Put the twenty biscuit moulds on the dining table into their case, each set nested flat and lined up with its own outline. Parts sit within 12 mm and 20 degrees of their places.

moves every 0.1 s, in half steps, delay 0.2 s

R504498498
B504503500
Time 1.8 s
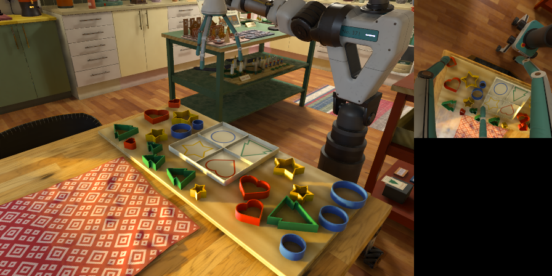C530 R506571510500600500559500419175t500404700i583548700m417548700e524526592

B513512500
B525523500
R504496490 B533531500
B536533500
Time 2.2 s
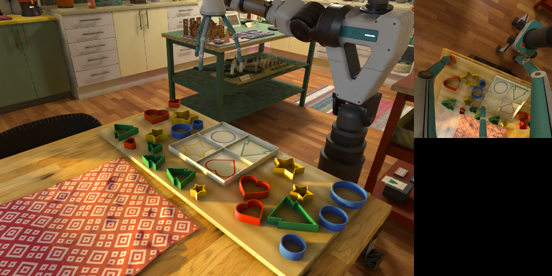C530 R504572504501600499559499419175t500404700i583548700m417548700e522526585

B532529500
B523519500
B510507501
hold
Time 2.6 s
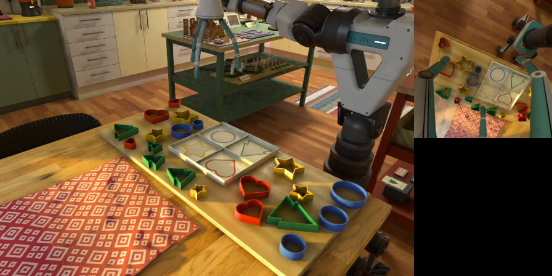C530 R502571483500600501559501419175t500404700i583548700m417548700e519526567

hold
hold
hold
hold
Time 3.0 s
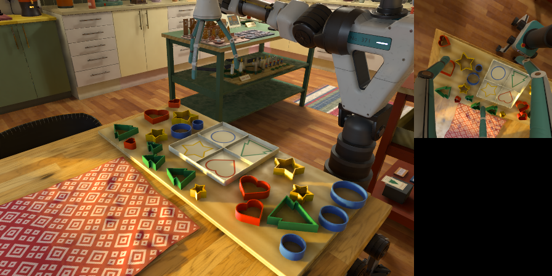C530 R500572486501600500559499419175t500404700i583548700m417548700e519527568

hold
hold
hold
hold
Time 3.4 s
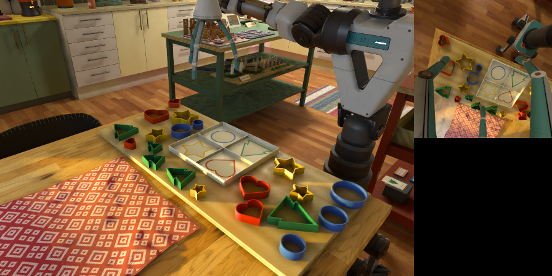C530 R501571484500600500559500419175t500404700i583548700m417548700e518526567

hold
R502504499t500505500i496498500m504498500
R501512497t500510500i491495500m509495500
R498522496t500512500i490494500m510494500
R497532497t500511500i491495500m509495500e498528505
